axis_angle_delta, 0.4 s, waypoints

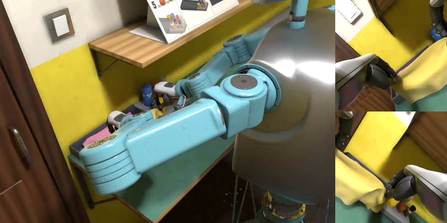R 471 99 147, 40 4 -92, 92 -1 40, 0, tips 15 43 122, 21 56 125, 4 56 123. L 474 291 147, 40 -6 -92, -92 2 -40, 0, tips 17 -41 123, 22 -54 125, 5 -54 124. Base. Camera -217 738 813, 57 -57 -60, -75 -66 -9

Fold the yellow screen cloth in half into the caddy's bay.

right position: 0.4 2.1 0.0; rotation: 0.09 -1.00 -0.05 1.9; thumb: 0.3 1.6 -0.7; index: -0.2 -1.3 -0.6; middle: 0.0 -0.4 -0.2
left position: 0.4 2.2 0.0; rotation: -0.17 -0.99 0.00 1.4; thumb: 0.1 -1.9 -0.8; index: -0.2 1.4 -0.6; middle: 0.0 0.7 -0.3
base: 0.0 0.0 0.0
